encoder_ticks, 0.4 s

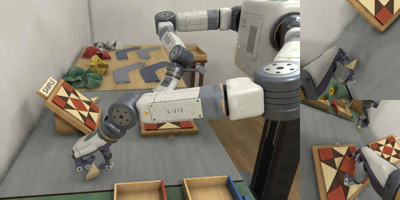R joints 86 16 -104 110 -134 57 -114, 452 97 33, 1 1 -100, 71 70 1, 36, tips 15 12 113, 15 81 114, 6 45 63, -10 42 56, -22 41 51. L joints 78 52 -92 70 83 -41 7, 691 362 20, 0 0 -100, -97 24 0, 19, tips 17 -23 107, 17 -71 108, 6 -44 74, -10 -40 66, -21 -39 59. Torso joints 651. Camera 587 899 475, -8 -90 -43, -100 9 0
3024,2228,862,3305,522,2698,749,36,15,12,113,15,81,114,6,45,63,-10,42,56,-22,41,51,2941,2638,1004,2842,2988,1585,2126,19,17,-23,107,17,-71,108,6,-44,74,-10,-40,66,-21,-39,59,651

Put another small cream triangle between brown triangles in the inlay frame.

3008,2226,853,3296,501,2690,754,21,15,20,113,16,73,113,6,44,64,-10,41,57,-21,41,52,2926,2632,1004,2834,2983,1600,2126,19,17,-22,107,16,-71,108,6,-44,74,-10,-40,66,-21,-39,59,651
